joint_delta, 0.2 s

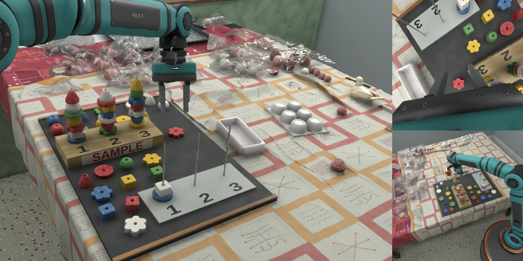R joints -40 15 90 -14 90 -41, 622 404 135, -4 -34 -94, -99 13 0, 50. Camera 337 -487 636, 31 80 -52, 94 -33 7

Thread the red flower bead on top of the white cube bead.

R486560464519486566503
